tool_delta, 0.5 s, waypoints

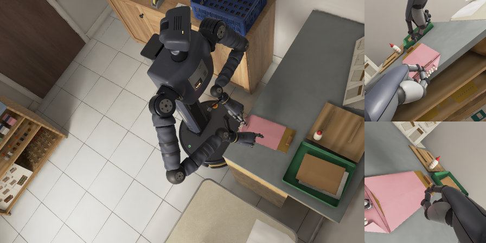R -29 1605 499, 17 99 -1, 99 -17 -3, 0, tips 33 78 94, 28 110 121, 5 40 64, -10 38 59, -22 37 54. L -91 1661 661, 16 97 -16, -75 23 63, 0, tips 33 -78 94, 29 -110 122, 6 -40 64, -10 -37 59, -22 -38 54. Base. Camera 2454, -23 90 37, 97 25 0

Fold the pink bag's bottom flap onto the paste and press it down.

R511443537500504483500t499501501i500500500m500500500r500500500l501500501 L498503504497499500500t500500501i500508503m500501500r500499499l500500500 B500500500
